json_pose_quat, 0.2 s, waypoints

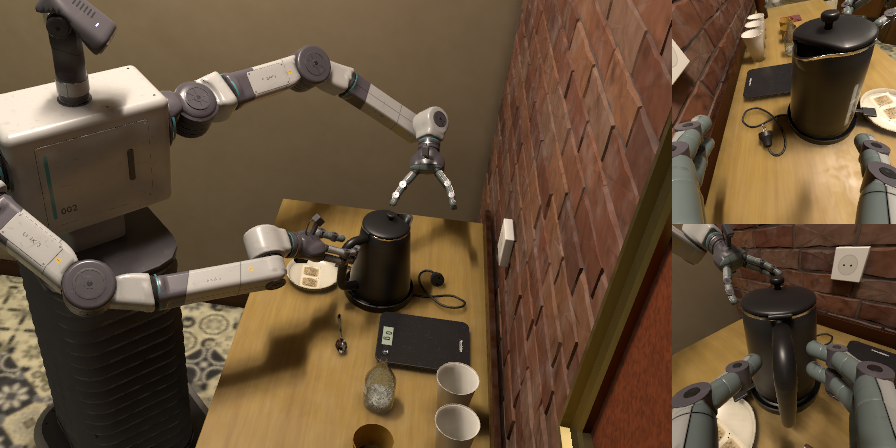R 372 476 195, 10 93 -35, 99 -10 0, 43, tips 0 -31 145, 12 30 147, -12 30 147. L 332 762 188, 60 -58 -56, -76 -62 -17, 126, tips 0 79 144, 12 -78 144, -12 -78 145. Camera 1429 -423 1286, -62 51 -60, 60 80 5
{"right": {"position": [0.372, 0.476, 0.195], "rotation": [0.383, -0.609, -0.550, -0.424], "gripper": 0.043, "thumb": [0.000, -0.031, 0.145], "index": [0.012, 0.030, 0.147], "middle": [-0.012, 0.030, 0.147]}, "left": {"position": [0.332, 0.762, 0.188], "rotation": [0.129, 0.780, -0.415, 0.451], "gripper": 0.126, "thumb": [0.000, 0.079, 0.144], "index": [0.012, -0.078, 0.144], "middle": [-0.012, -0.078, 0.145]}}

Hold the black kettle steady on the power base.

{"right": {"position": [0.371, 0.476, 0.194], "gripper": 0.029, "thumb": [0.000, -0.021, 0.145], "index": [0.012, 0.020, 0.147], "middle": [-0.012, 0.020, 0.147]}, "left": {"position": [0.333, 0.763, 0.184], "rotation": [0.125, 0.781, -0.413, 0.452], "gripper": 0.123, "thumb": [0.000, 0.067, 0.146], "index": [0.012, -0.069, 0.146], "middle": [-0.012, -0.067, 0.147]}}
